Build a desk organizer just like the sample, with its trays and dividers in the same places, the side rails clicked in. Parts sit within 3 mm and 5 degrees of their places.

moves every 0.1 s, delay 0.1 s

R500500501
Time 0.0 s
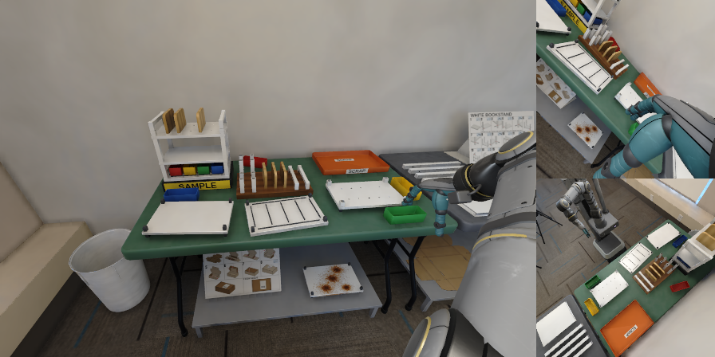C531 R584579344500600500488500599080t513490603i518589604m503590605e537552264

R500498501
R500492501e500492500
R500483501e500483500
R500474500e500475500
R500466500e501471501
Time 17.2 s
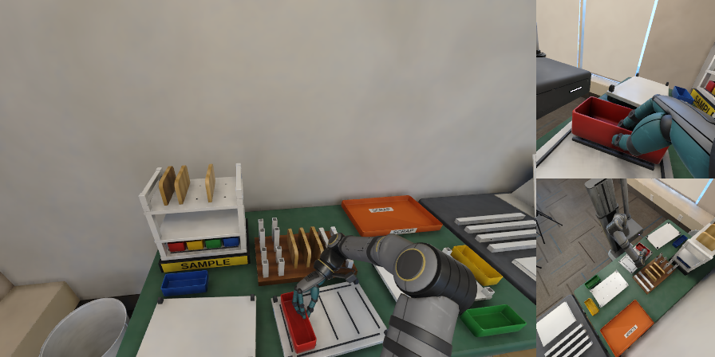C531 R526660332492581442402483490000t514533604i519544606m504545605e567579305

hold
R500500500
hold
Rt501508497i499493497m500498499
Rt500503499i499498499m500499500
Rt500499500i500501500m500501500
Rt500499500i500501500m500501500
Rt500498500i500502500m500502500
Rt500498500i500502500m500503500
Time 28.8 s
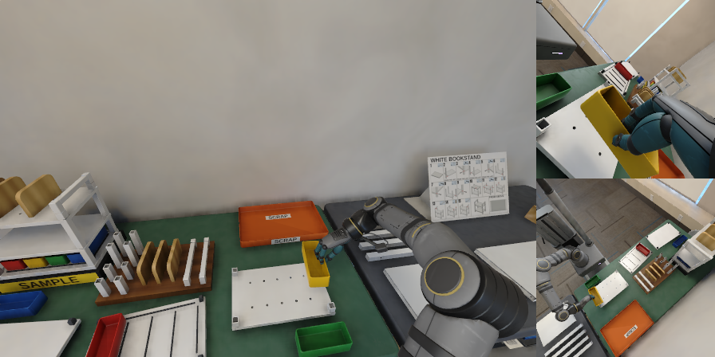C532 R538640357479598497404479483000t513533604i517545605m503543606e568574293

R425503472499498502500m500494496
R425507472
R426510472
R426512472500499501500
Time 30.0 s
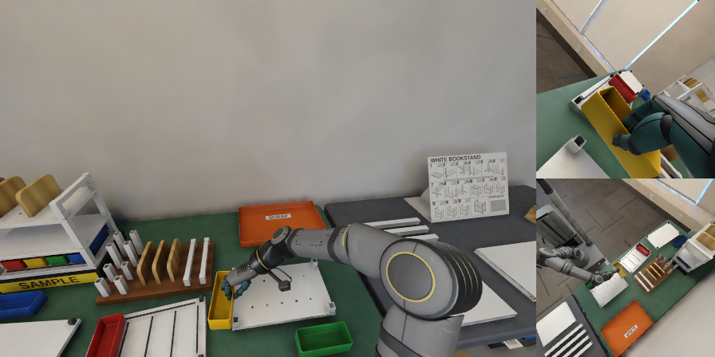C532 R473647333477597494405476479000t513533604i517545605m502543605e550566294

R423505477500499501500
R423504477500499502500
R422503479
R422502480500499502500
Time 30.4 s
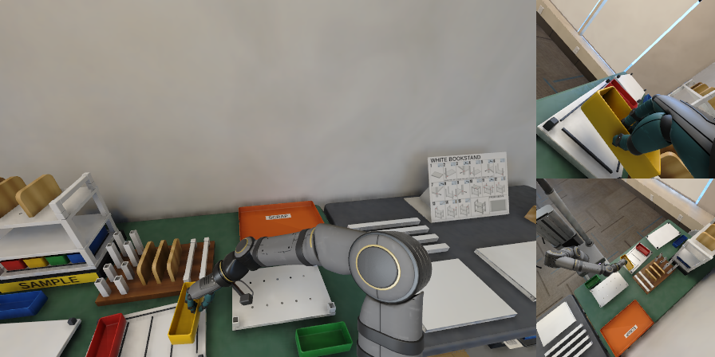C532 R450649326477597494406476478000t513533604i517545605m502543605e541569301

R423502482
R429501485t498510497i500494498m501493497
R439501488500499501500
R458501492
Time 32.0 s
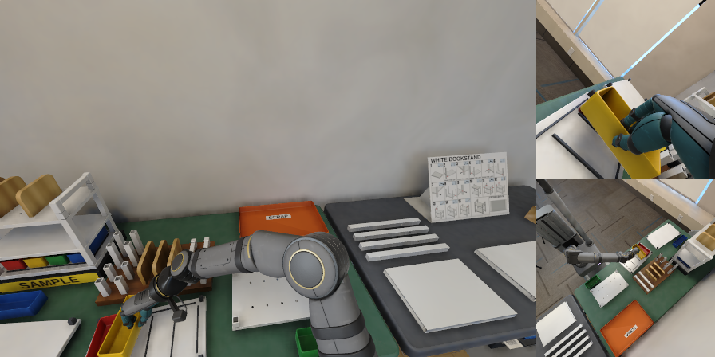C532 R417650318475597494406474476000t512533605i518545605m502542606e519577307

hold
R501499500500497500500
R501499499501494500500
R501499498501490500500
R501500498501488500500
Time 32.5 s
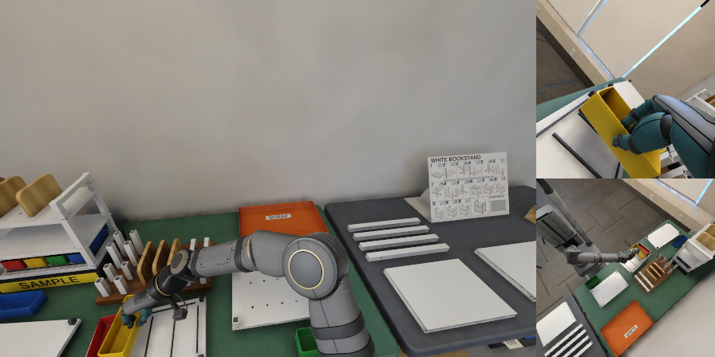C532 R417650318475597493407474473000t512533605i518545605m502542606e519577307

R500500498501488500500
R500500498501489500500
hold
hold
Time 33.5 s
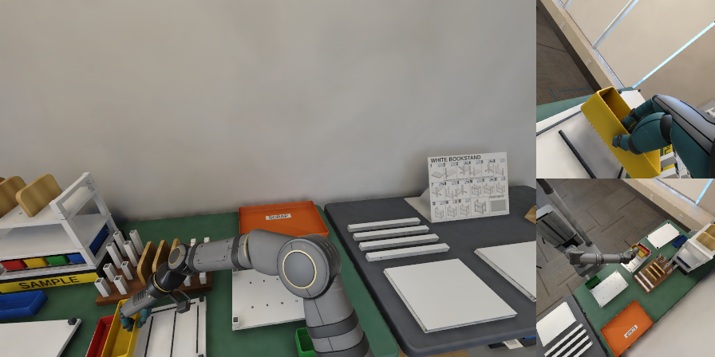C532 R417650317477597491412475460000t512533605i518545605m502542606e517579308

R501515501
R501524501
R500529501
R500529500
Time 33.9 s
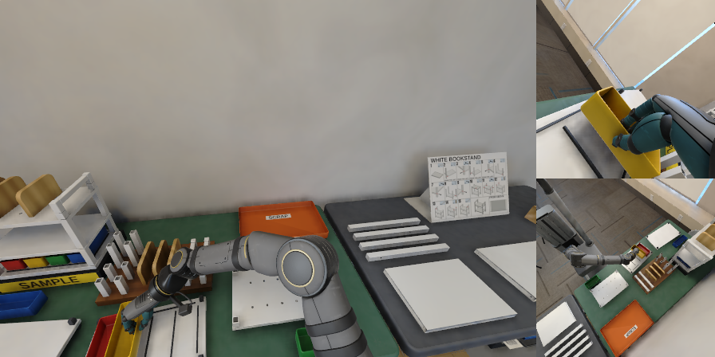C532 R417655318476597491412475459000t512533605i518545605m502542606e516581310

R501527500
R501521500
R501516500
hold
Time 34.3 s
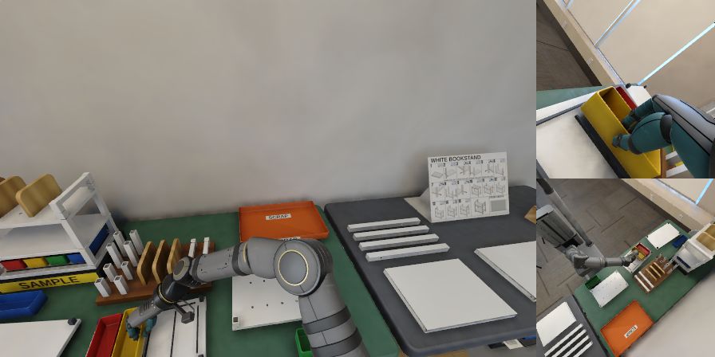C532 R417663317476597491412475459000t512533605i518545605m502542606e515586313

hold
hold
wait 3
R501500500t499506498i499497499m501497498
Rt501500500i500499500m500499500
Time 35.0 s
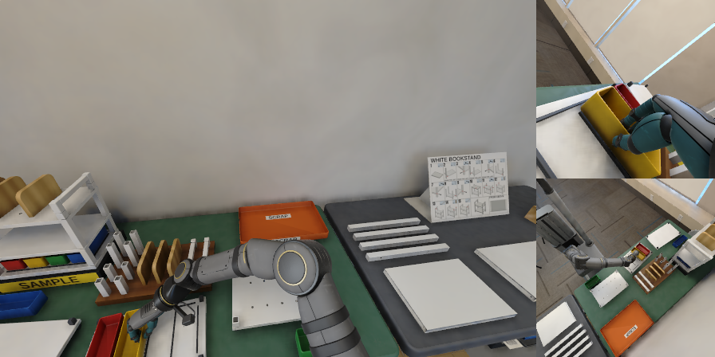C532 R417665318476597491412475459000t512533605i518545605m502542606e515588314

Rt500499500i500501500m500501500
Rt500498500i500502500m500501500
Rt500498500i500502500m500502500
Rt500497500i500503500m500503500
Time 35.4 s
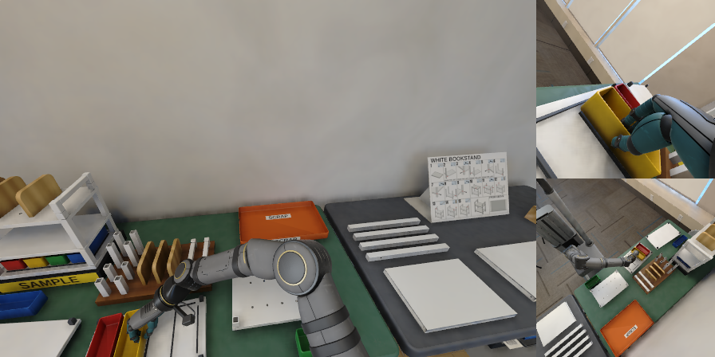C532 R417665317476597491413475459002t512531605i518547605m502544606e515588314

Rt500492500i500508500m500511500
Rt500494499i500507500m501510499
Ri500504500
Ri500501500
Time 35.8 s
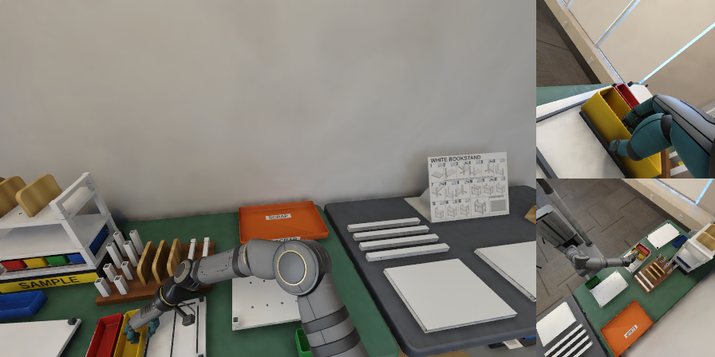C532 R417665317476597491412475459016t512525605i518554605m503553605e515588314

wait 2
R501494500m500499500
R501485500
R504473502500503500500
R510463505500508500500
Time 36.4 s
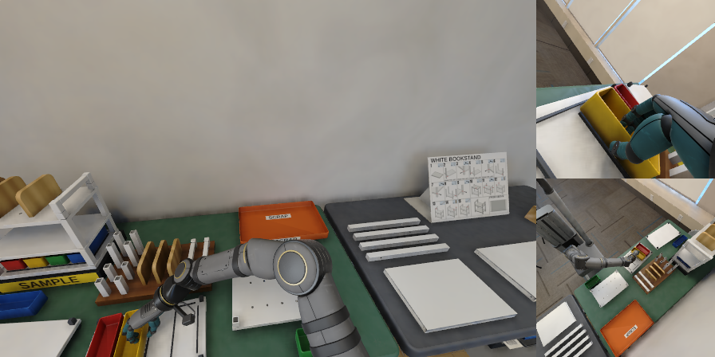C532 R417664317476597491413475459017t512524604i518554605m503554605e515587314

R518457510500515500500
R527455516499523500500
R532458520499527499500
R533465522499527499500
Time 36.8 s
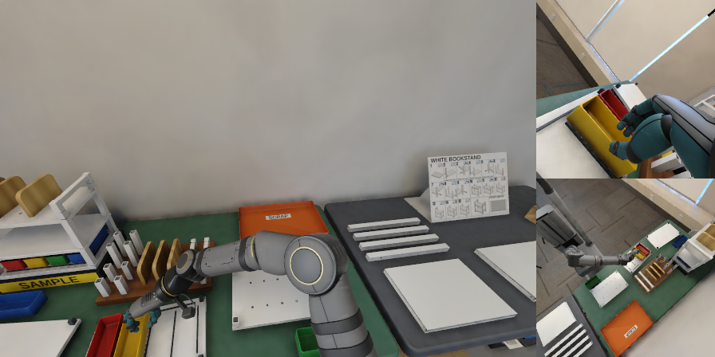C532 R421652320475597494408474469017t512524604i518554605m503554605e521578309

R527475519499522499500
R517485513
hold
R503497503500503500500
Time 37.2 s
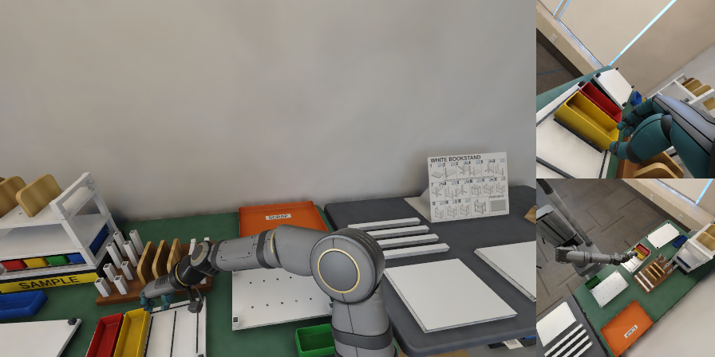C532 R429643326475597499403475493017t512524604i518554605m503554605e528569301

hold
hold
hold
B498498500
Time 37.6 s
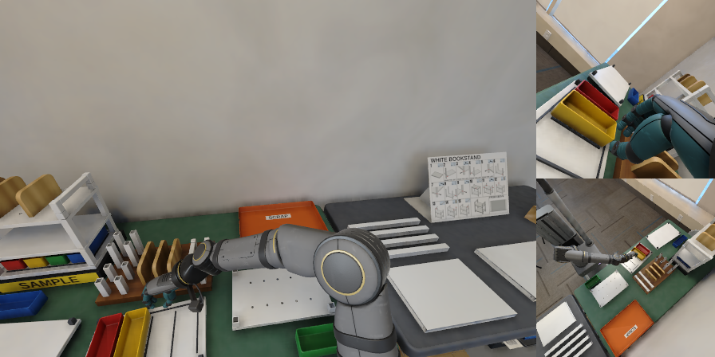C532 R430643326475597500403475495017t512524604i518554605m503554605e529568300

B491493501
B481486502
B470478503
B460471503
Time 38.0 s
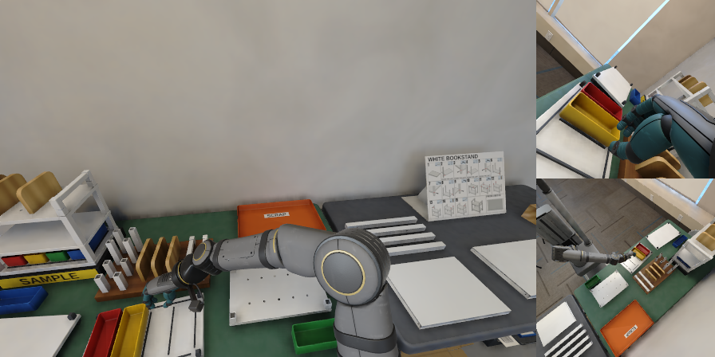C531 R434640327475597500403475496017t512524604i518554605m503554605e532565301

B453465504
B447461504
B444458505
B443458505
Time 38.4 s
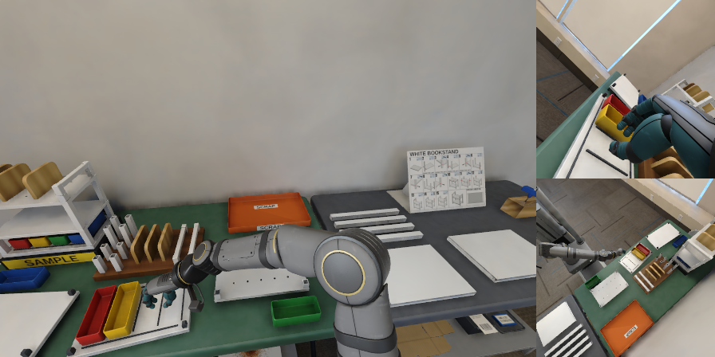C531 R431637326475597499403475495017t512524604i518554605m503554605e528562302

B444458505
B447461504
B453465504
B460471504
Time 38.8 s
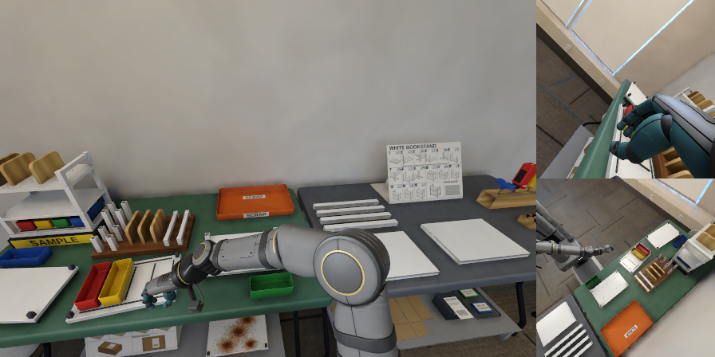C532 R433642325475597500403475496017t512524604i518554605m503554605e531567300

B469477503
B479484502
hold
hold
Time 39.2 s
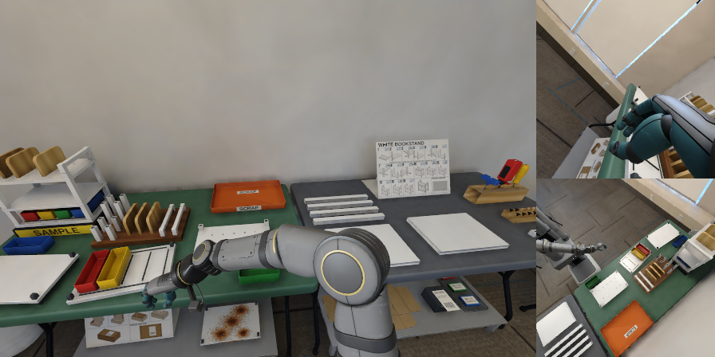C531 R433640328475597500403475496017t512524604i518554605m503554605e531566302

hold
hold
hold
hold
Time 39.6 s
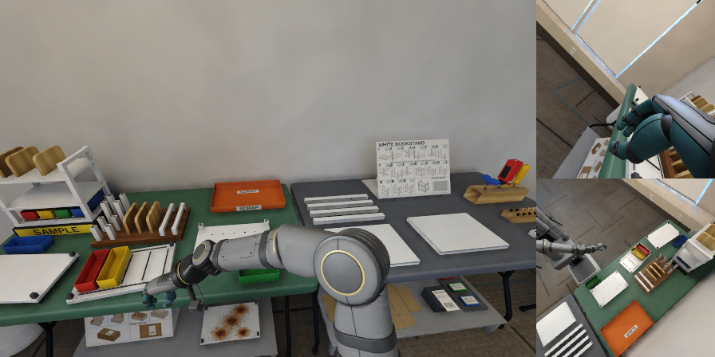C531 R431639329475597500403475495017t512524604i518554605m503554605e530565303

hold
R508496515500509500500
R515492531500518500500
R525489548499528500500
R531488557499534499500
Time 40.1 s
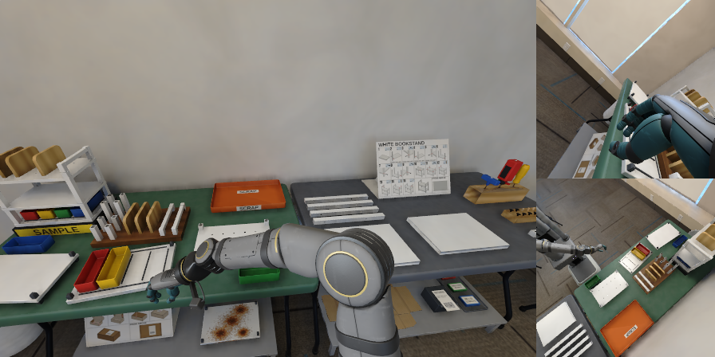C531 R433638333475597502403475504017t512524604i518554605m503554605e531564302

R538490561499537499500
R544492560499538499500
R550497557500539499500
R556502552500539499500
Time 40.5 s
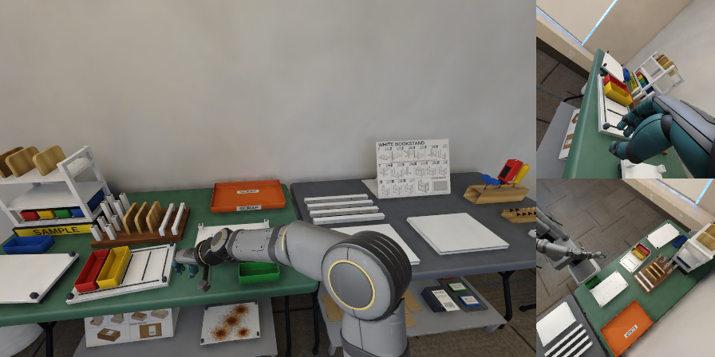C531 R445637350478597509411477539017t512524604i518554605m503554605e533561295

R561508544500540499500
R564514536500540499500
R567520526499540500500
R569525518499540500500
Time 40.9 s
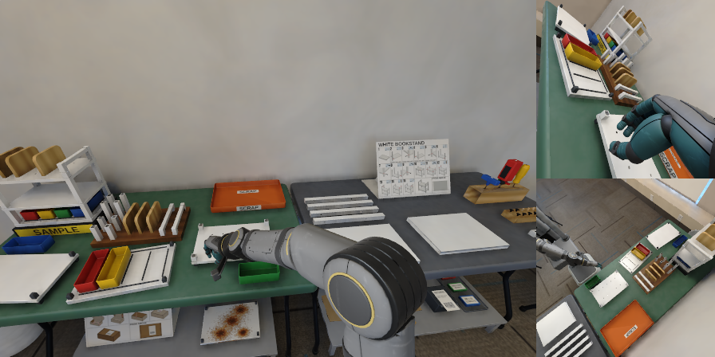C531 R460638365484597516433478570017t512524604i518554605m503554605e531557290

R570530509499540499500
R569533502499540498500
R562533496499537498500
R553530494500532498500
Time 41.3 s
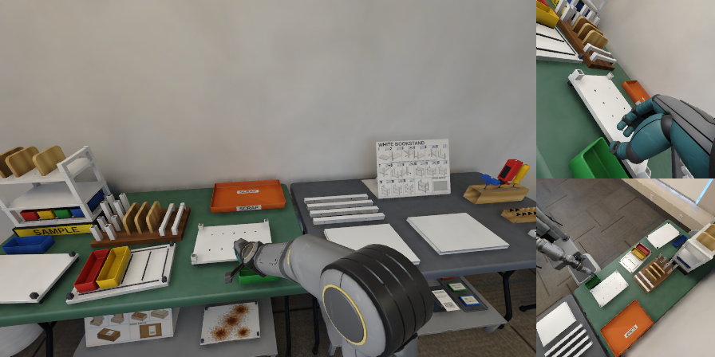C531 R482648367491598520467479592017t512524604i518554605m503554605e530557284

R537522494500522498500
hold
hold
hold
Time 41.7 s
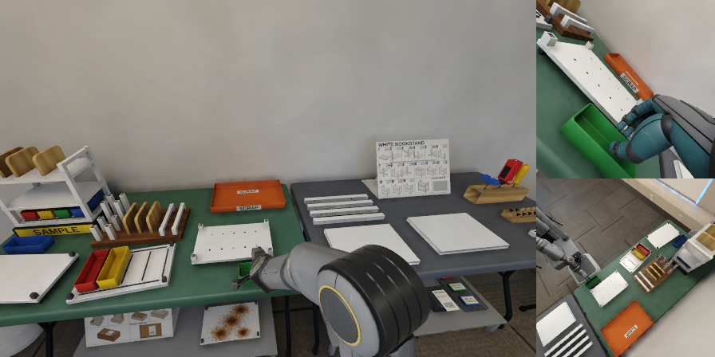C531 R493654366497598521488479597017t512524604i518554605m503554605e529557284

hold
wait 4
R500501500
hold
hold
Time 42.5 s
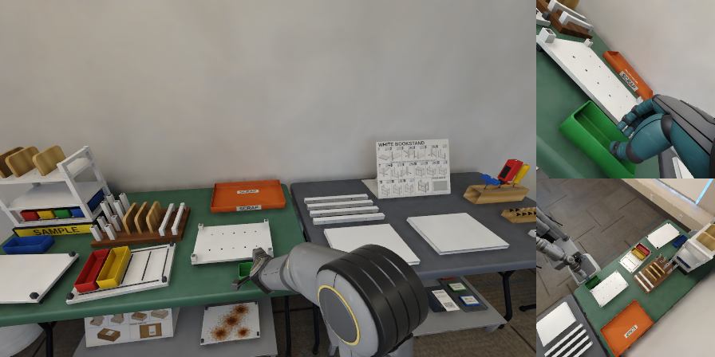C531 R494654365498598521489479597017t512524604i518554605m503554605e528557284

hold
hold
R501509500
R502519499499500501500e501506516
R502528499
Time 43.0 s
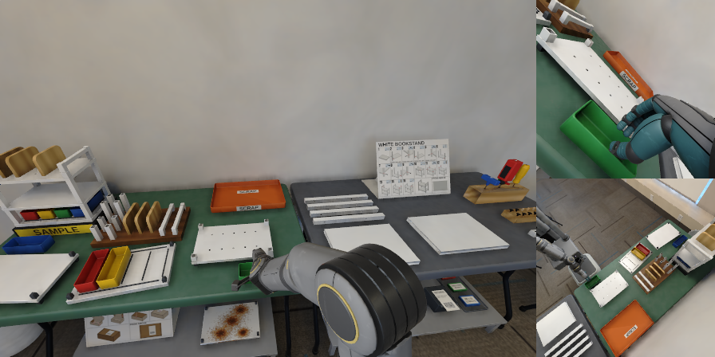C531 R494655365498598521489479597017t512524604i518554605m503554605e528557285

R502531499
R501528500
R500522500
R500514500
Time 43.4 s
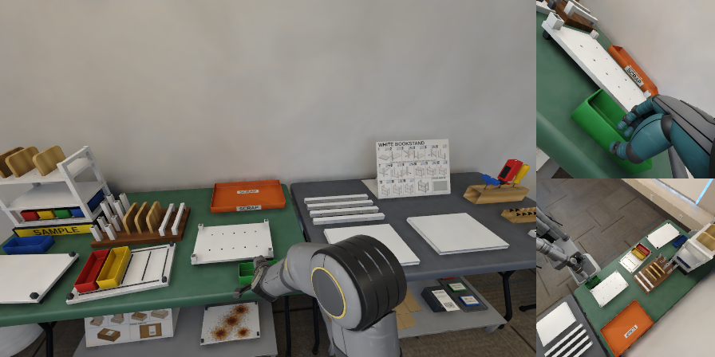C531 R492663366497598520488480597017t512524604i518554605m503554605e527559293

hold
R501503500
Rt500502500i500497500m500498500
Rt500504500i500495500m500495500
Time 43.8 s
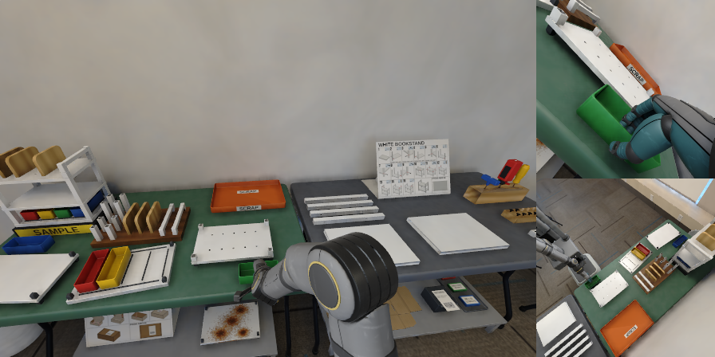C531 R494667365497598520489480597017t512524604i518554605m503554605e528562294

Ri500495500
Rt500503500i500494500m500495500
Rt500503500i500494500m500495500
Rt500503500i500494500m500495500
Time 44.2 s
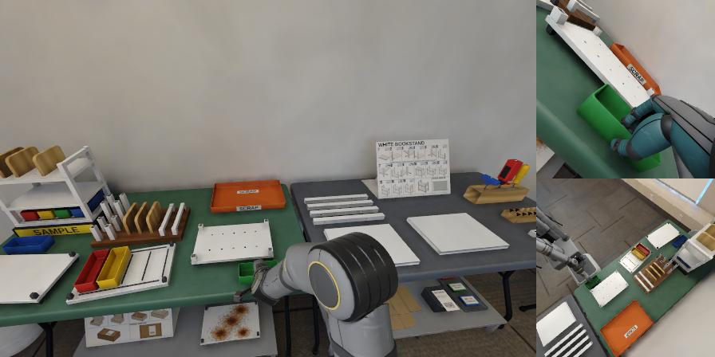C531 R494667365497598520489480597007t513528604i518548606m503549605e528562294

Rt500503500i500494499m500495500
Rt500503500m500496500
Ri500498500
Rt500503499i500497499m501499499
Rt501507498i499494498m501498499
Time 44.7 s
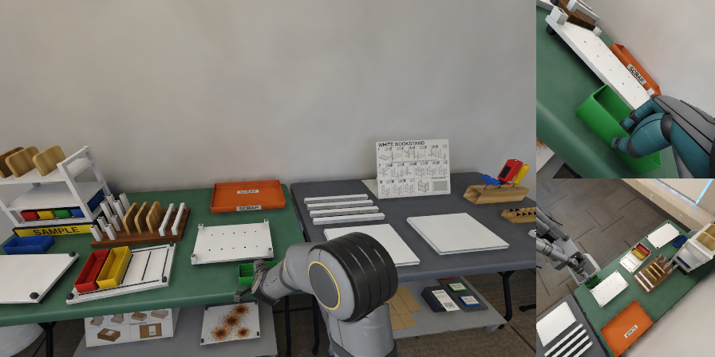C531 R494667365497598520489480597001t513530605i518544606m503543606e528562294

Rt501510496i499492497m501497498
Ri499493497
Rt501511496i499492497m500496498
Rt501510497
R500498500
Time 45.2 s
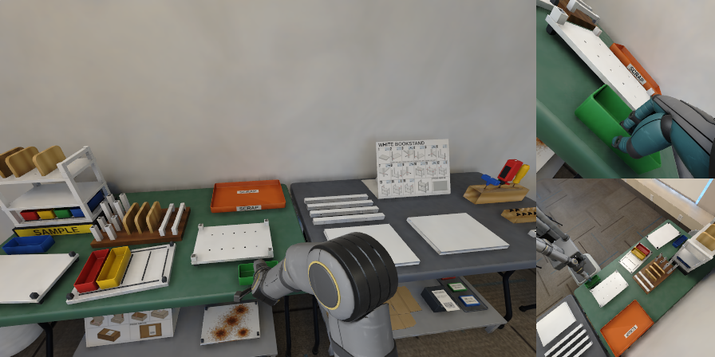C531 R492666366497598520488480597000t513531604i517542605m504543605e526561296

R500491501
R500481501501500500500
R498467501501498500500
R495456500501495500500
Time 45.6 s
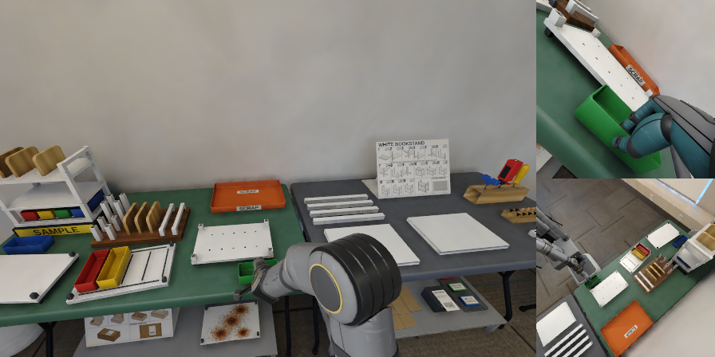C531 R492663366497598520488479597000t513531604i517542605m504543605e526560295

R488447499501488500500
R482442498501480500500
R476440497501473501500
R471438497501468501500
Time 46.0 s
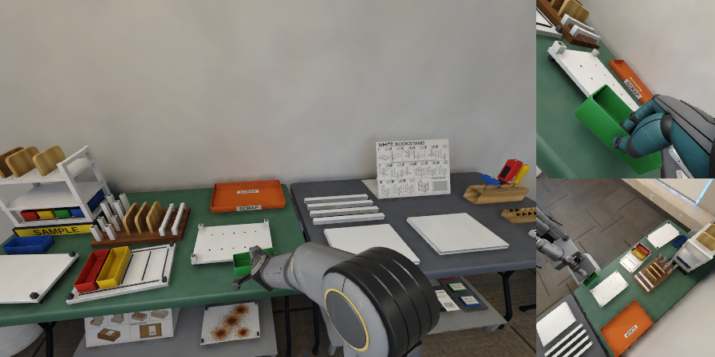C531 R491650365495598521477479595000t513531604i517542605m504543605e530556283

R470438497500466501500
R470439497500466501500
R473445497500469501500
R477453497500474501500
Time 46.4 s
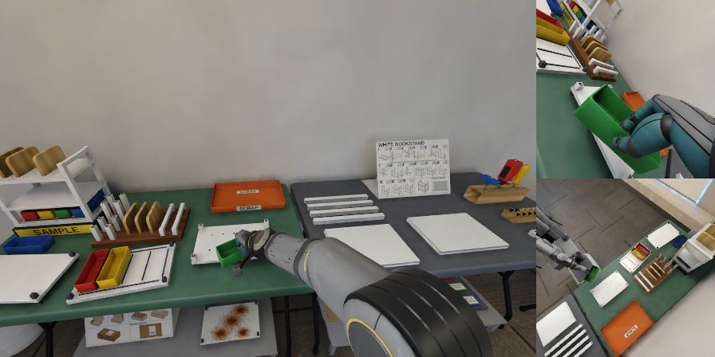C531 R481632364488598518448478582000t513531604i517542605m504543605e533554274

R485467499501482501500
R492481499500489500500
hold
hold
